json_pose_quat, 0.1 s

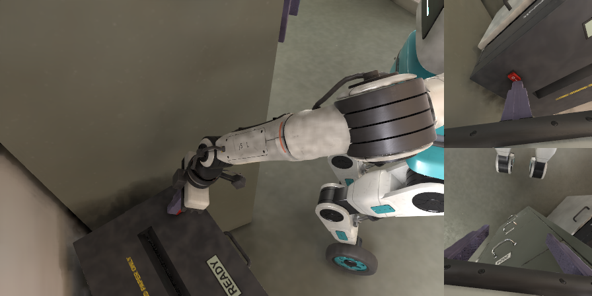R 440 21 1012, 0 0 -100, 0 100 0, 128. L 565 504 744, 42 21 -88, -45 89 0, 0. Camera 315 741 1411, 25 -55 -80, -92 -38 -2
{"right": {"position": [0.440, 0.021, 1.012], "rotation": [0.000, 0.000, 1.000, 0.000], "gripper": 0.128}, "left": {"position": [0.565, 0.504, 0.744], "rotation": [0.237, -0.224, 0.944, 0.057], "gripper": 0.000}}

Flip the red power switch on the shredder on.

{"left": {"position": [0.564, 0.504, 0.739], "rotation": [0.235, -0.225, 0.944, 0.057]}}
